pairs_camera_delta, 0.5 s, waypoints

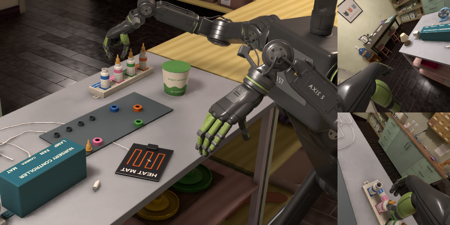R -196 -216 2118, -5 88 48, -99 -11 9, 27, tips 15 26 124, 24 68 125, 6 68 125, -10 40 62, -21 39 57. L 122 63 1247, -4 87 48, 90 -18 39, 96, tips 15 12 123, 21 -106 124, 4 -106 125, -13 -107 122, -28 -104 102. Base. Camera 1840, 4 -87 -48

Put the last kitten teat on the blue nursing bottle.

R: position x=-21 y=+113 z=-168 rotation rx=+0.2 ry=-6.7 rz=-4.2 grip=+1 thumb thumb_x=+0 thumb_y=+0 thumb_z=+0 index index_x=+0 index_y=+0 index_z=+0 middle middle_x=+0 middle_y=+0 middle_z=+0 ring ring_x=+0 ring_y=+0 ring_z=+4 little little_x=+0 little_y=+0 little_z=+2 | L: position x=+0 y=+0 z=+0 rotation rx=+0.1 ry=+0.0 rz=+0.1 | base forward=+0 left=+0 turn_left=+0.0
